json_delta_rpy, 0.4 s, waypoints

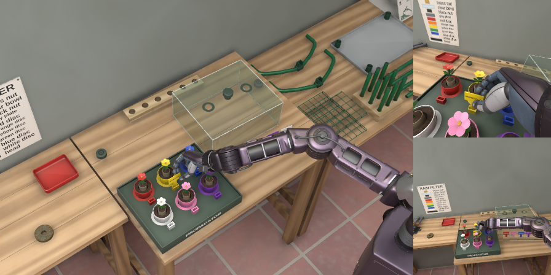R 706 75 106, 26 51 -82, 92 -38 6, 15, tips 13 25 104, 19 53 106, 5 53 105, -8 33 54, -18 33 48. Base. Camera 143 793 1511, 33 -50 -80, -81 -58 3

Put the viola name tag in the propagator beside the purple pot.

{"arm": {"position": {"x": -28.1, "y": -62.9, "z": 36.6}, "rotation": {"roll": 0.0, "pitch": -0.1, "yaw": 0.1}, "grip": 0.20, "thumb": {"thumb_x": 0.0, "thumb_y": 0.1, "thumb_z": 0.0}, "index": {"index_x": -0.1, "index_y": -0.1, "index_z": 0.0}, "middle": {"middle_x": 0.0, "middle_y": 0.8, "middle_z": 0.1}, "ring": {"ring_x": 0.0, "ring_y": 0.5, "ring_z": 1.5}, "little": {"little_x": -0.5, "little_y": 0.2, "little_z": 0.3}}, "base": {"forward": 0.4, "left": -0.2, "turn_left": 0.0}}
